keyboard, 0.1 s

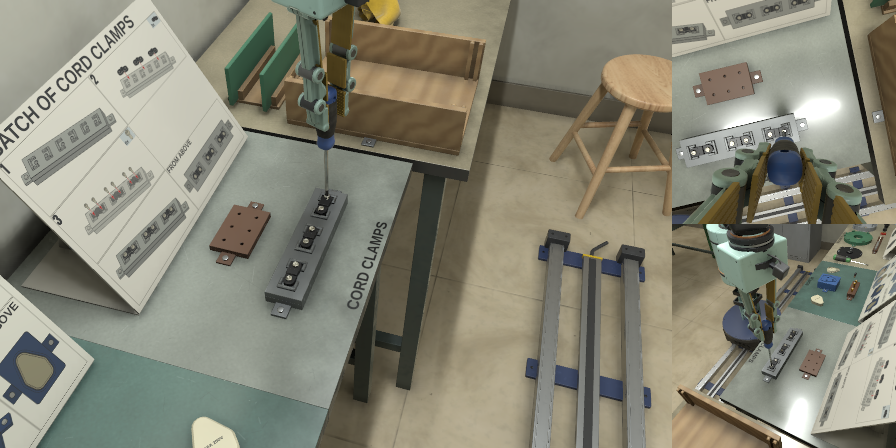R -11 515 739, 1 100 0, 62 -1 78, 32. Camera 726, 0 71 70, 100 0 0

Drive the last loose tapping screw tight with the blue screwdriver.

> a1 e9 x32
